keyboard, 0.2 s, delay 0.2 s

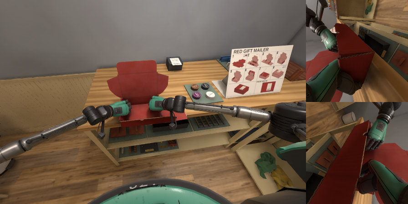R 18 527 431, 5 79 61, -100 -2 10, 0, tips 14 39 124, 21 51 124, 5 50 124, -12 49 120, -27 49 109. L -172 524 416, -15 65 74, -99 -6 -14, 16, tips 12 -31 124, 21 -64 125, 5 -59 125, -13 -58 121, -28 -60 110. Base. Head -9 47. Camera 547, 0 74 67, 100 0 0

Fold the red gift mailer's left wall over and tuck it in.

L> r7 s3 k2 l2 x16
